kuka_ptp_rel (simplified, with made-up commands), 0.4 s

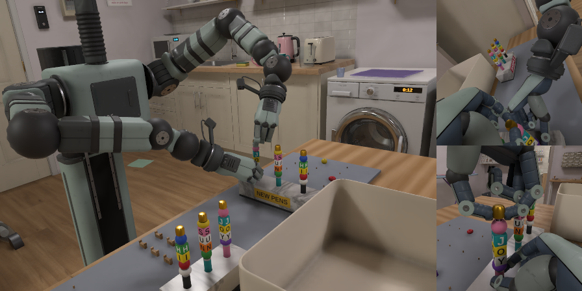R joints 89 24 79 98 22 23 -17, 541 102 67, -6 74 -67, 100 8 0, 2, tips 14 28 105, 13 48 105, 6 37 55, -8 35 49. L joints 130 28 34 88 7 -40 -55, 542 104 141, -22 -15 -96, -56 83 0, 2, tips 15 -28 90, 15 -47 92, 5 -38 53, -8 -35 47. Torso joints 642. Base. Camera 1003 -509 410, -65 69 -32, 74 67 -8

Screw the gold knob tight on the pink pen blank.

R: GRIP(0.0)
R: SET_thumb({thumb_x 0.2, thumb_y 0.9, thumb_z -0.6})
R: SET_index({index_x 0.7, index_y -2.8, index_z -0.6})
R: SET_middle({middle_x 0.0, middle_y 0.3, middle_z -1.1})
R: SET_ring({ring_x 0.0, ring_y 0.7, ring_z -1.1})
L: PTP_REL {A1 -0.36, A2 -0.69, A3 -0.16, A4 -1.16, A5 -0.42, A6 -1.76, A7 -1.12}
L: GRIP(3.1)
L: SET_thumb({thumb_x -1.5, thumb_y 8.8, thumb_z 2.9})
L: SET_index({index_x -1.2, index_y -7.3, index_z 3.3})
L: SET_ring({ring_x 0.0, ring_y 1.2, ring_z 1.2})
